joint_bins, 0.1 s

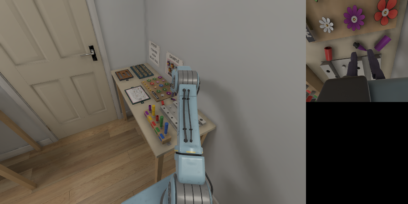R joints 31 59 -2 63 -8 60 -55, 652 -350 32, 15 0 -99, 4 -100 0, 23. Torso joints 491. Camera 15 147 663, 67 -34 -66, -45 -89 0

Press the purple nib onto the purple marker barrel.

131 128 134 128 122 130 106 81 128
